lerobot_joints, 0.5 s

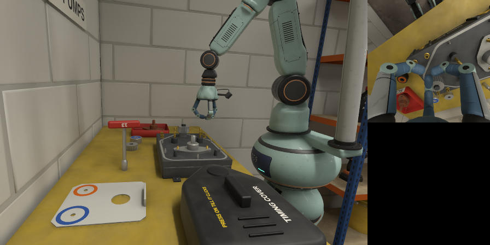R joints 20 4 136 4 35 -55, 289 -105 991, 0 1 -100, 85 52 0, 12, tips 0 -17 129, 11 6 127, -11 6 127. Torso joints 296. Base. Camera 547 748 1161, -18 -96 -21, -98 17 5
{"j1.pos": 19.8, "j2.pos": 3.6, "j3.pos": 136.0, "j4.pos": 4.5, "j5.pos": 34.6, "j6.pos": -54.8, "grip.pos": 8, "thumb_x.pos": 0.0, "thumb_y.pos": -16.8, "thumb_z.pos": 129.2, "index_x.pos": 10.9, "index_y.pos": 6.3, "index_z.pos": 127.3, "middle_x.pos": -10.8, "middle_y.pos": 6.0, "middle_z.pos": 127.4, "t1.pos": 295.7, "forward.pos": 0.0, "left.pos": 0.0, "turn_left.pos": 0.0}

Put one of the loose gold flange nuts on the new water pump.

{"j1.pos": 20.3, "j2.pos": 12.7, "j3.pos": 138.3, "j4.pos": 5.9, "j5.pos": 22.8, "j6.pos": -56.4, "grip.pos": 20, "thumb_x.pos": 0.0, "thumb_y.pos": -22.4, "thumb_z.pos": 132.1, "index_x.pos": 18.8, "index_y.pos": 11.3, "index_z.pos": 132.3, "middle_x.pos": -18.7, "middle_y.pos": 10.9, "middle_z.pos": 132.4, "t1.pos": 295.6, "forward.pos": 0.0, "left.pos": 0.0, "turn_left.pos": 0.0}
